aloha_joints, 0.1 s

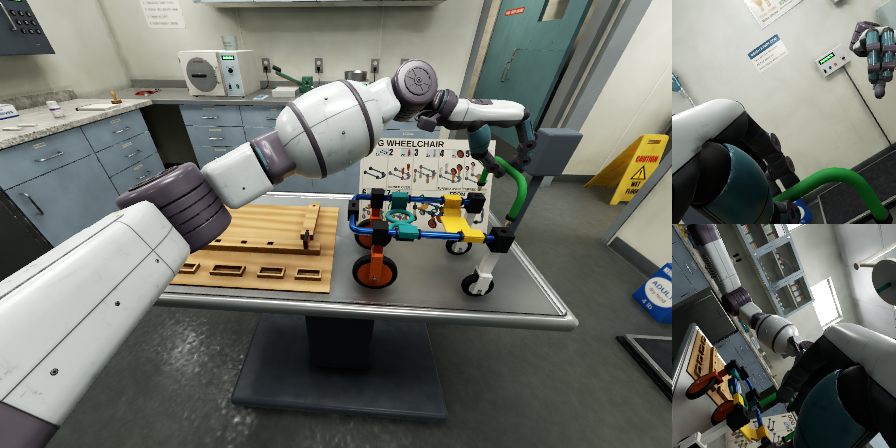R joints 37 52 49 105 126 -92 -69, 522 -538 301, 58 47 -67, 3 81 59, 46, tips 21 25 154, 29 91 154, 6 91 154. L joints 118 10 -68 77 114 -48 -37, 758 -317 311, -2 -53 -85, 3 85 -53, 9, tips 21 -43 153, 34 -72 155, 9 -72 154. Torso joints 292. Base. Head 3 36. Camera 262 5 512, 81 4 -59, 5 -100 0
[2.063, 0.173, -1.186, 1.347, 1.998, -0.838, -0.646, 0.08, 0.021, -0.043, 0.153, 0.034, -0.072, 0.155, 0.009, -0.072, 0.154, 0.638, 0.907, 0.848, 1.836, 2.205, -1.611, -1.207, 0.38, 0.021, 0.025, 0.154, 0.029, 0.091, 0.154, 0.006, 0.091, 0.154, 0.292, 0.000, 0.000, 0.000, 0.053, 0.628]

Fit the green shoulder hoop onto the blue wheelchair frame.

[2.052, 0.170, -1.179, 1.341, 2.002, -0.844, -0.668, 0.00, 0.022, -0.053, 0.150, 0.033, -0.067, 0.153, 0.008, -0.067, 0.152, 0.638, 0.907, 0.847, 1.836, 2.204, -1.611, -1.208, 0.39, 0.021, 0.025, 0.154, 0.029, 0.090, 0.154, 0.006, 0.091, 0.154, 0.292, 0.000, 0.000, 0.000, 0.050, 0.630]
